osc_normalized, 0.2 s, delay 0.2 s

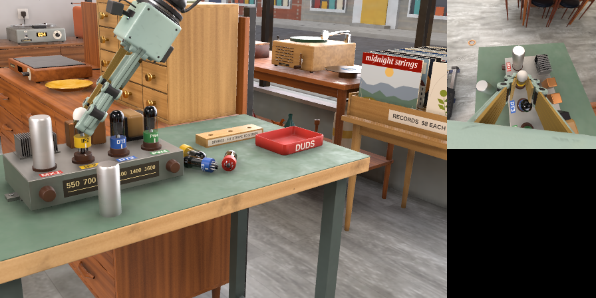R 981 -59 146, 15 56 -81, 97 -25 1, 26. Camera 88 278 393, 76 -56 -31, -59 -81 2

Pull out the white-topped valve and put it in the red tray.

[0.001, -0.065, 0.207, -0.070, 0.013, 0.018, 1.00]
